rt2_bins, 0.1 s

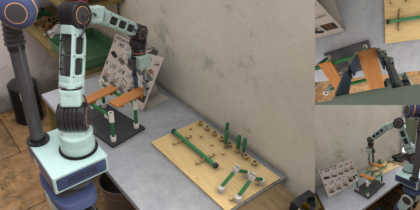R 431 177 1088, 1 -1 -100, 13 -99 1, 57. Base. Camera -367 -1116 2012, 47 68 -56, 82 -57 -1

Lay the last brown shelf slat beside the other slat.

0 121 146 125 127 127 129 168 128 128 128
